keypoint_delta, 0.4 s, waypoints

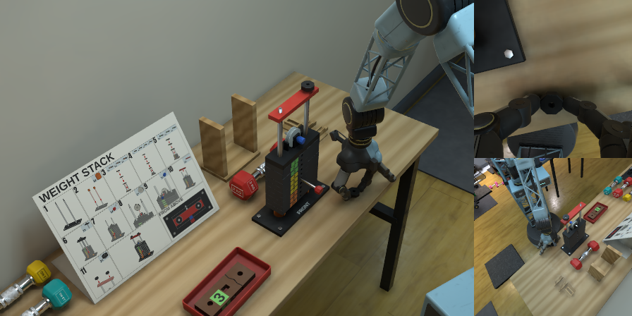R 276 1162 1183, 2 100 2, 84 -3 55, 30, tips 0 -29 175, 30 115 166, 0 23 177, -30 111 168. Camera 1186, -3 66 75, 100 4 0

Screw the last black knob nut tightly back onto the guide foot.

R500499500514499510489499493t500508498i500491506m500491497r500492504
